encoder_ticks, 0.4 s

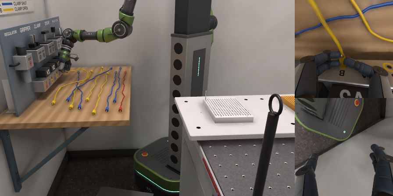R joints 1 -29 44 -23 -29 -10, 5 -218 623, 37 16 -91, 78 48 40, 126, tips 0 -75 146, 12 74 147, -12 74 147. L joints 32 12 76 -34 -81 -77, 478 522 909, 26 3 -97, -59 80 -13, 4, tips 0 8 125, 12 -13 131, -12 -13 131. Torso joints 799. Base. Camera -997 1221 1346, 67 -65 -37, -70 -71 -1
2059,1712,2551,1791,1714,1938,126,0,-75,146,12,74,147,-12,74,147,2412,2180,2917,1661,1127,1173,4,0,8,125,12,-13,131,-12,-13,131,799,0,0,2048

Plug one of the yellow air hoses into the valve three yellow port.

2058,1712,2551,1791,1714,1939,126,0,-75,146,12,74,147,-12,74,147,2407,2164,2944,1661,1120,1176,0,0,-7,115,12,3,121,-12,4,121,799,0,0,2048
